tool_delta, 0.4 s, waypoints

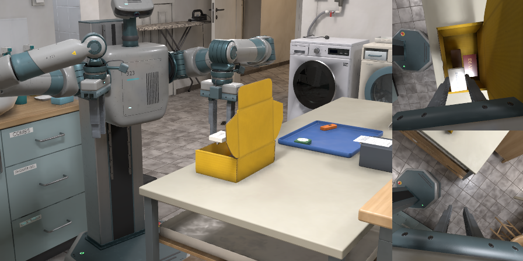R -295 428 1481, 0 100 0, -15 0 -99, 35. L 76 453 1529, -1 100 1, 82 1 -58, 47. Base. Camera 570, 0 28 96, 100 0 0

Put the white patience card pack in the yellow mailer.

R500499499500500500500 L490504516499499502482 B500500500
